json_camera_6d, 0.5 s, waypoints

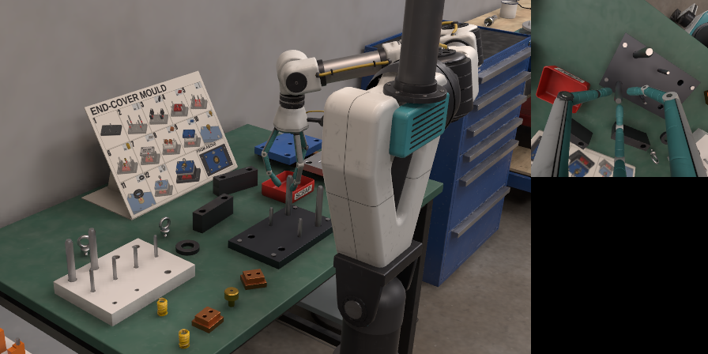R 57 14 1823, -3 91 42, -62 32 -72, 33, tips 0 -23 199, 20 11 199, -20 12 199. Base. Camera 1735, 3 -91 -42
{"arm": {"position": [0.057, 0.014, 1.823], "rotation": [0.788, 0.279, -0.549, -0.615, 0.317, -0.722], "gripper": 0.033, "thumb": [0.000, -0.023, 0.199], "index": [0.020, 0.011, 0.199], "middle": [-0.020, 0.012, 0.199]}, "base": [0.000, 0.000, 0.000]}

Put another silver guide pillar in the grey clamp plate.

{"arm": {"position": [0.058, -0.036, 1.799], "rotation": [0.788, 0.280, -0.549, -0.615, 0.317, -0.722], "gripper": 0.034, "thumb": [0.000, -0.023, 0.199], "index": [0.021, 0.012, 0.199], "middle": [-0.020, 0.012, 0.199]}, "base": [0.000, 0.000, 0.000]}
